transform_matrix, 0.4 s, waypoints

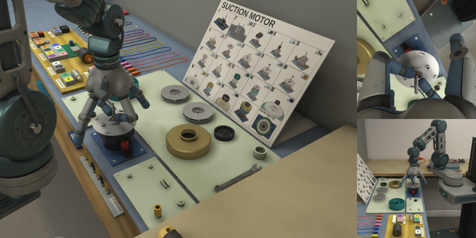R 375 -68 872, -1 0 -100, -5 100 0, 14, tips 0 -17 127, 106 0 151, 0 17 127, -106 0 151. Base. Camera 22 -642 1349, 58 57 -58, 71 -71 1
matrix: -0.999 -0.049 -0.008 0.375 -0.049 0.999 0.000 -0.068 0.008 0.001 -1.000 0.872; gripper: 0.014; thumb: 0.000 -0.017 0.127; index: 0.106 0.000 0.151; middle: 0.000 0.017 0.127; ring: -0.106 0.000 0.151
base: 0.000 0.000 0.000

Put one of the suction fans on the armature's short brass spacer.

matrix: -0.999 -0.049 -0.008 0.375 -0.049 0.999 0.000 -0.068 0.008 0.001 -1.000 0.876; gripper: 0.015; index: 0.123 0.000 0.139; ring: -0.124 0.000 0.138
